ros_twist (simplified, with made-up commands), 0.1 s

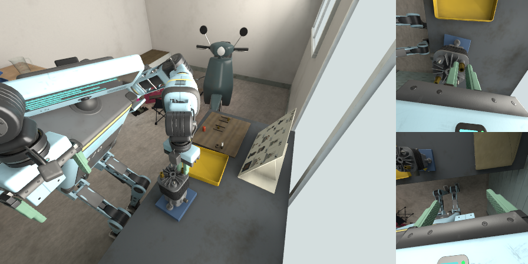R 336 -272 1125, 0 0 -100, 0 -100 0, 110. L 505 -26 959, 0 0 -100, 97 -24 0, 18. Base. Camera 677 -371 1484, -24 70 -67, 95 33 0

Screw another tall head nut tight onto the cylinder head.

right_twist: {linear: {x: 0.000, y: 0.000, z: 0.000}, angular: {x: 0.00, y: 0.00, z: 0.00}}
right_gripper: {position: 0.110}
left_twist: {linear: {x: 0.000, y: 0.000, z: 0.000}, angular: {x: 0.00, y: 0.00, z: 0.00}}
left_gripper: {position: 0.000}
cmd_vel: {linear: {x: 0.000, y: 0.000}, angular: {z: 0.00}}
